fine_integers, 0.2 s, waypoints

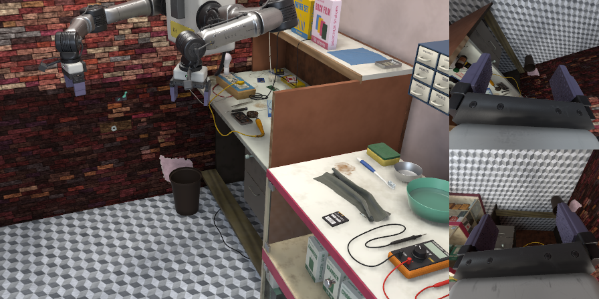R 601 92 1031, 0 0 -100, 0 -100 0, 94. L 377 559 1101, -1 -10 -100, 70 -71 6, 94. Base. Camera 1038 1730 1667, -49 -72 -49, -83 56 0
60127,9160,103119,-31406,10,-12,9400,37707,55922,110114,28272,11559,-772,9400,0,0,0

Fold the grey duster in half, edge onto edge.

60118,9171,103101,-31414,14,-1,9400,36222,62644,108261,25996,15971,-832,9400,17,-8,1
